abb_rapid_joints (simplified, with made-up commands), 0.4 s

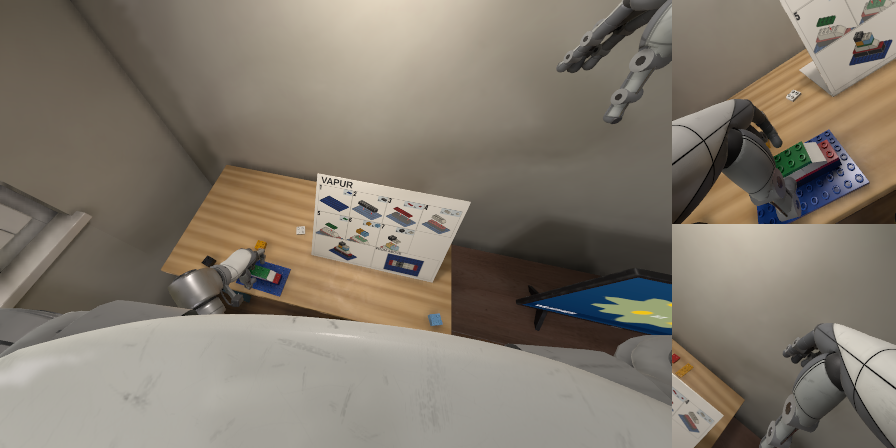R joints 50 80 -6 141 85 -104 65, 510 -320 575, -1 -1 -100, 100 0 -1, 104, tips 9 -10 133, 25 112 135, 7 113 135, -11 113 131. L joints -28 47 -34 130 -5 -43 47, 337 273 56, 1 -12 -99, -98 17 -3, 28, tips 15 -21 122, 16 -82 123, 7 -48 77, -11 -44 68. Torso joints 803. Base. Head 6 60. Camera 149 6 765, 48 5 -88, 10 -100 0
T_ROB_R: MoveAbsJ [49.9,79.8,-5.8,141.3,85.1,-104.1,65.5], v10, fine, tool0;
T_ROB_R: g_MoveTo 103.7;
T_ROB_R: Set_thumb [8.8,-10.0,133.1];
T_ROB_R: Set_index [24.9,112.3,134.9];
T_ROB_R: Set_middle [6.5,112.7,135.3];
T_ROB_R: Set_ring [-11.4,113.1,131.3];
T_ROB_L: MoveAbsJ [-27.6,47.2,-34.1,129.7,-4.8,-42.9,46.9], v10, fine, tool0;
T_ROB_L: g_MoveTo 27.8;
T_ROB_L: Set_thumb [14.9,-20.8,121.6];
T_ROB_L: Set_index [16.4,-82.2,123.3];
T_ROB_L: Set_middle [7.1,-47.5,76.6];
T_ROB_L: Set_ring [-10.7,-44.2,68.5];
Set_torso [802.8];
Set_base [0.0,0.0,0.0];
Set_head [5.6,60.1];

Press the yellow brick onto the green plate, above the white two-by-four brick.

T_ROB_R: MoveAbsJ [50.0,79.8,-5.9,141.3,85.0,-104.1,65.5], v10, fine, tool0;
T_ROB_L: MoveAbsJ [-26.6,49.4,-33.5,133.2,-2.8,-46.2,47.5], v80, fine, tool0;
T_ROB_L: g_MoveTo 27.4;
T_ROB_L: Set_thumb [14.9,-21.0,121.5];
T_ROB_L: Set_index [16.8,-80.9,123.8];
T_ROB_L: Set_middle [7.1,-47.4,79.0];
T_ROB_L: Set_ring [-10.8,-43.8,70.5];
Set_base [-0.1,0.2,0.0];
